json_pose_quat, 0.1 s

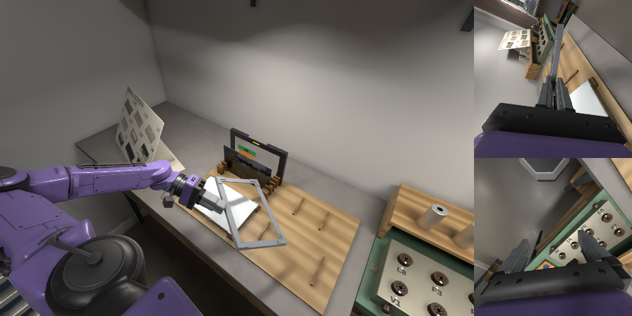R 400 -280 242, 0 0 -100, 57 82 0, 94. L 365 350 157, 36 -87 -34, -31 23 -92, 10. Base. Camera 112 56 703, 55 50 -67, 67 -74 0
{"right": {"position": [0.400, -0.280, 0.242], "rotation": [0.001, -0.300, -0.954, 0.002], "gripper": 0.094}, "left": {"position": [0.365, 0.350, 0.157], "rotation": [0.053, -0.240, 0.781, -0.573], "gripper": 0.010}, "base": [0.000, 0.000, 0.000]}

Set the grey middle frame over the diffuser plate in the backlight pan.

{"right": {"position": [0.400, -0.280, 0.241]}, "left": {"position": [0.347, 0.394, 0.131], "rotation": [0.162, -0.309, 0.713, -0.608], "gripper": 0.000}}
